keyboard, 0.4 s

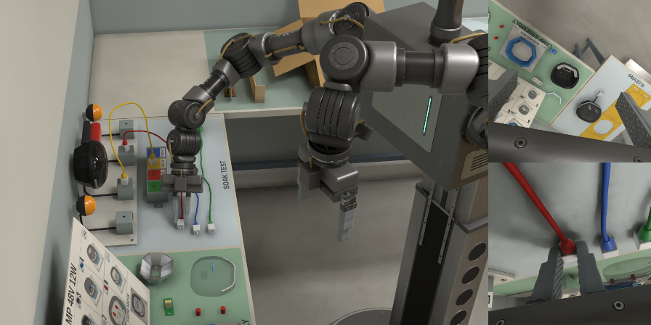R -160 1376 1494, -3 78 -63, 100 0 -5, 17. L 143 859 952, 0 100 0, 48 0 -87, 110. Base. Camera 1397, 1 62 79, 100 -1 0

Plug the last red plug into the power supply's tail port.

R> a2 r50 w10 q14 x17
